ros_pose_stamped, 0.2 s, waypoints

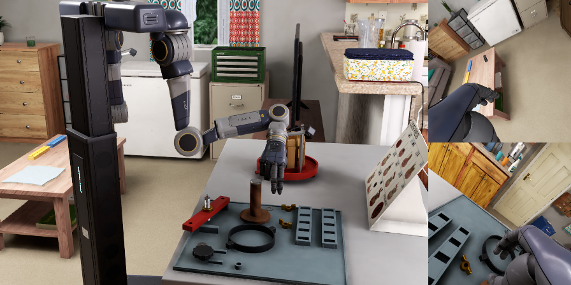R 198 -576 126, -16 -13 -98, -77 -60 21, 31, tips 15 24 124, 23 70 126, 6 70 126, -10 41 66, -22 39 59. L 238 449 255, 0 -9 -100, -48 -87 9, 96, tips 15 12 123, 21 -106 124, 4 -106 125, -13 -107 122, -28 -104 102. Base. Camera -802 -1464 715, 61 72 -32, 76 -65 -1
right_pose: {position: {x: 0.1975, y: -0.5756, z: 0.1256}, orientation: {x: 0.893, y: -0.439, z: -0.046, w: 0.093}}
right_gripper: {position: 0.0314}
right_thumb: {thumb_x: 0.0153, thumb_y: 0.0238, thumb_z: 0.1243}
right_index: {index_x: 0.0234, index_y: 0.0704, index_z: 0.1258}
right_middle: {middle_x: 0.0059, middle_y: 0.0700, middle_z: 0.1257}
right_ring: {ring_x: -0.0097, ring_y: 0.0406, ring_z: 0.0664}
right_little: {little_x: -0.0217, little_y: 0.0395, little_z: 0.0592}
left_pose: {position: {x: 0.2384, y: 0.4495, z: 0.2547}, orientation: {x: 0.968, y: -0.246, z: 0.009, w: 0.046}}
left_gripper: {position: 0.0960}
left_thumb: {thumb_x: 0.0151, thumb_y: 0.0120, thumb_z: 0.1231}
left_index: {index_x: 0.0211, index_y: -0.1057, index_z: 0.1242}
left_middle: {middle_x: 0.0040, middle_y: -0.1062, middle_z: 0.1253}
left_ring: {ring_x: -0.0125, ring_y: -0.1069, ring_z: 0.1215}
left_little: {little_x: -0.0281, little_y: -0.1044, little_z: 0.1022}
base: {forward: 0.0000, left: 0.0000, turn_left: 0.000}

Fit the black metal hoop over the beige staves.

right_pose: {position: {x: 0.1835, y: -0.5844, z: 0.1201}, orientation: {x: 0.857, y: -0.504, z: -0.052, w: 0.094}}
right_gripper: {position: 0.0322}
right_thumb: {thumb_x: 0.0153, thumb_y: 0.0229, thumb_z: 0.1243}
right_index: {index_x: 0.0234, index_y: 0.0705, index_z: 0.1258}
right_middle: {middle_x: 0.0059, middle_y: 0.0708, middle_z: 0.1257}
right_ring: {ring_x: -0.0097, ring_y: 0.0406, ring_z: 0.0665}
right_little: {little_x: -0.0207, little_y: 0.0395, little_z: 0.0589}
left_pose: {position: {x: 0.2383, y: 0.4496, z: 0.2547}, orientation: {x: 0.968, y: -0.246, z: 0.009, w: 0.046}}
base: {forward: 0.0000, left: 0.0001, turn_left: 0.000}
